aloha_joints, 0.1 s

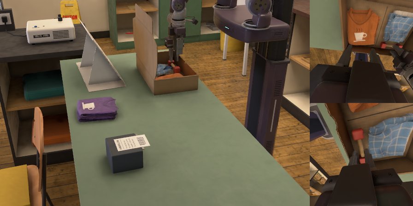R joints -15 39 34 102 -5 5 -71, 374 -104 68, 0 -1 -100, 100 3 0, 23. L joints -17 36 5 116 -1 23 17, 410 86 189, 0 1 -100, -2 -100 -1, 56. Torso joints 817. Base. Camera 910 1769 815, -20 -86 -47, -97 23 -1
[-0.293, 0.621, 0.085, 2.024, -0.020, 0.407, 0.292, 0.59, -0.270, 0.680, 0.587, 1.776, -0.092, 0.094, -1.241, 0.24, 0.817, 0.000, 0.000, 0.000]

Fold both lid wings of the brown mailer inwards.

[-0.294, 0.621, 0.085, 2.024, -0.020, 0.407, 0.292, 0.59, -0.252, 0.618, 0.558, 1.818, -0.057, 0.145, -1.259, 0.24, 0.817, 0.000, 0.000, 0.000]
